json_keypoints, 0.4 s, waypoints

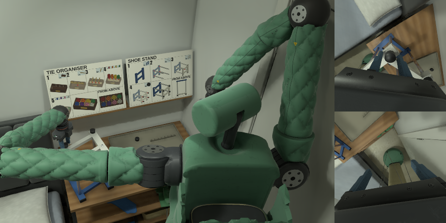R 444 -15 581, 0 0 -100, 0 -100 0, 110. L 547 698 306, -1 0 -100, 92 -38 -1, 40. Base. Camera -689 285 1579, 77 -7 -64, -3 -100 7
{"right": {"points": [444.1, -14.5, 700.7, 443.8, 50.3, 580.6, 443.8, -79.7, 580.8]}, "left": {"points": [547.7, 697.9, 426.1, 574.6, 686.5, 305.9, 519.3, 709.5, 306.3]}, "base": [0.0, 0.0, 0.000]}

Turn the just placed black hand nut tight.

{"right": {"points": [444.5, -14.5, 700.6, 444.1, 50.4, 580.5, 444.1, -79.6, 580.7]}, "left": {"points": [547.6, 698.6, 426.0, 573.5, 712.7, 305.9, 520.9, 684.2, 306.1]}}
